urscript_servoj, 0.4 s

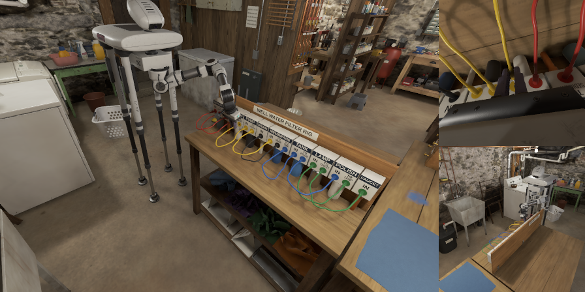R joints -59 109 98 96 88 91 56, 762 178 998, 0 33 -95, -100 1 0, 11. Torso joints 668. Base. Camera 1478 -626 1625, -58 56 -59, 67 74 4
servoj([-1.0322, 1.8960, 1.7124, 1.6741, 1.5347, 1.5904, 0.9708])
rq_move(229)
set_torso([0.668])
set_base([0.000, 0.000, 0.0000])

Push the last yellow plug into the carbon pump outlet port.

servoj([-1.0517, 1.8945, 1.6974, 1.6573, 1.5202, 1.5855, 1.0037])
rq_move(254)
